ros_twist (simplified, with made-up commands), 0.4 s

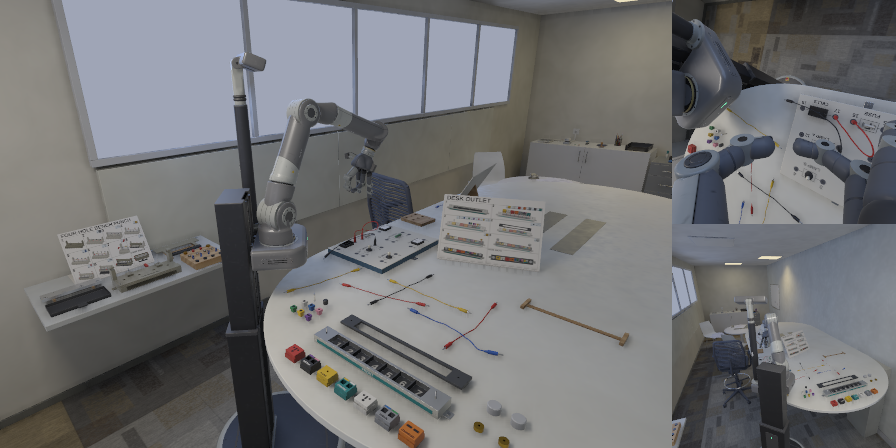R 367 291 303, -44 -15 -89, 55 73 -40, 21, tips 0 -23 158, 30 124 157, 0 21 160, -30 125 157. Base. Camera 197 -1453 798, 5 94 -35, 100 -7 -2

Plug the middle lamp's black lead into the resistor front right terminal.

twist: {linear: {x: -0.109, y: -0.026, z: -0.059}, angular: {x: 0.41, y: 0.38, z: 0.74}}
gripper: {position: 0.021}
thumb: {thumb_x: 0.000, thumb_y: 0.000, thumb_z: 0.000}
index: {index_x: 0.000, index_y: 0.000, index_z: 0.000}
middle: {middle_x: 0.000, middle_y: 0.000, middle_z: 0.000}
ring: {ring_x: 0.000, ring_y: 0.000, ring_z: 0.000}
cmd_vel: {linear: {x: 0.000, y: 0.000}, angular: {z: 0.000}}
